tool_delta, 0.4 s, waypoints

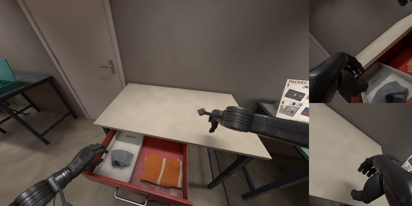R 299 432 350, 4 99 10, 38 -11 92, 51, tips 15 14 124, 21 79 125, 4 80 125, -13 79 122, -27 82 109. L -254 521 232, 31 79 53, -40 62 -68, 28, tips 15 -25 125, 21 -68 125, 4 -68 125, -12 -69 121, -28 -70 109. Base. Camera 713, 0 63 78, 100 0 0

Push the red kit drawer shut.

R500501500501500500499t500500500i499501500m500500500r500500500l500500499 L511529481500500501521t500511500i500489500m500489500r500489500l501490500 B500500500
